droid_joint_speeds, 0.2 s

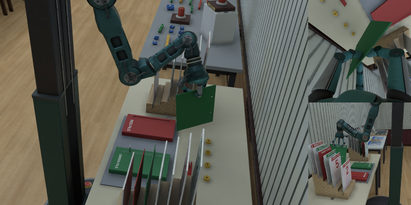R joints -16 12 118 -32 -110 -110, 457 81 1035, 13 22 -97, -42 89 15, 18, tips 0 -4 147, 21 12 137, -22 12 137. Torso joints 819. Base. Camera 445 -1264 1900, -10 82 -57, 99 16 6

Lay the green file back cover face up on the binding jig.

[0.58, 0.01, -0.45, 0.62, -0.03, 1.12, 0.89, 0.000, 0.000, 0.000, 0.000, 0.000, 0.000, 0.000, 0.000, 0.000, 0.000, 0.000, 0.000, 0.00]
